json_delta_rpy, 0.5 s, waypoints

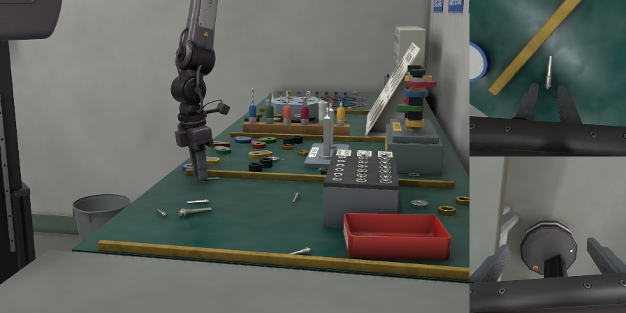R 404 -215 1004, 0 0 -100, -41 -91 0, 110. L 72 462 929, 1 12 -99, 99 -11 0, 27. Base. Camera 1348 -226 1311, -83 51 -23, 53 85 -1

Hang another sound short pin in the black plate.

{"right": {"position": {"x": -0.1, "y": -0.3, "z": 0.1}}, "left": {"position": {"x": -0.1, "y": 0.7, "z": -9.0}, "rotation": {"roll": 0.0, "pitch": 0.0, "yaw": 0.1}, "grip": 0.00}, "base": {"forward": 0.0, "left": 0.1, "turn_left": 0.0}}
